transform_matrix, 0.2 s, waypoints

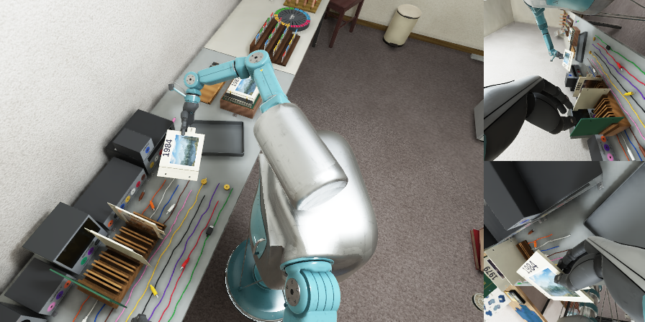R 394 -403 208, 13 99 -4, 9 -5 -100, 0, tips 15 38 124, 24 54 125, 7 54 125. L 469 290 301, 61 -32 -73, 25 95 -21, 15, tips 15 -32 124, 24 -61 125, 6 -62 125. Base. Camera 255 332 1110, -8 -55 -83, -100 7 5
right matrix: 0.988 0.086 0.126 0.394 -0.122 -0.046 0.991 -0.403 0.091 -0.995 -0.035 0.208; gripper: 0.000; thumb: 0.015 0.038 0.124; index: 0.024 0.054 0.125; middle: 0.007 0.054 0.125
left matrix: -0.753 0.252 0.608 0.469 0.057 0.945 -0.321 0.290 -0.655 -0.207 -0.727 0.301; gripper: 0.015; thumb: 0.015 -0.032 0.124; index: 0.024 -0.061 0.125; middle: 0.006 -0.062 0.125
base: 0.000 0.000 0.000

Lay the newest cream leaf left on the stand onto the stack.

right matrix: 0.984 -0.015 0.175 0.388 -0.176 -0.070 0.982 -0.425 -0.002 -0.997 -0.072 0.202; thumb: 0.017 0.057 0.118; index: 0.022 0.047 0.123; middle: 0.005 0.045 0.121
left matrix: -0.753 0.252 0.608 0.468 0.057 0.945 -0.321 0.289 -0.655 -0.207 -0.727 0.301; index: 0.024 -0.062 0.125
